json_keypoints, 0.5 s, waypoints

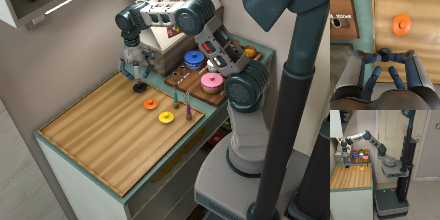R 619 -113 903, 0 1 -100, 72 70 0, 35, tips 0 -27 157, 28 0 157, 0 27 157, -27 0 157. Base. Camera -188 668 1838, 46 -53 -72, -80 -60 -7
{"arm": {"points": [619.3, -114.0, 1023.0, 599.4, -132.5, 903.0, 638.5, -94.2, 903.0], "thumb": [0.0, -27.0, 156.9], "index": [27.7, 0.0, 157.1], "middle": [0.0, 26.7, 156.9], "ring": [-27.0, 0.0, 157.4]}, "base": [0.0, 0.0, 0.000]}

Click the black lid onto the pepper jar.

{"arm": {"points": [618.6, -114.6, 979.0, 598.6, -133.2, 859.0, 638.0, -94.8, 859.1], "thumb": [0.0, -26.7, 156.6], "index": [27.8, 0.0, 157.1], "middle": [0.0, 27.3, 156.9], "ring": [-26.9, 0.0, 157.5]}, "base": [-0.1, 0.0, 0.000]}
